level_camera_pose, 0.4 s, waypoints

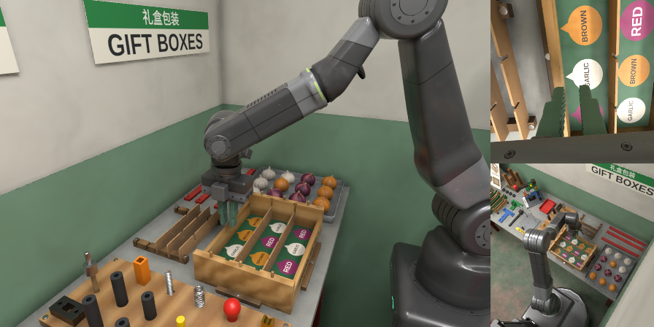R -42 411 601, 0 100 1, 91 0 -42, 14. Base. Camera 499, 0 40 92, 100 0 0
R490603400500600501591500458014 B500500500

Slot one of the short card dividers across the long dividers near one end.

R473605411500600500591500458014
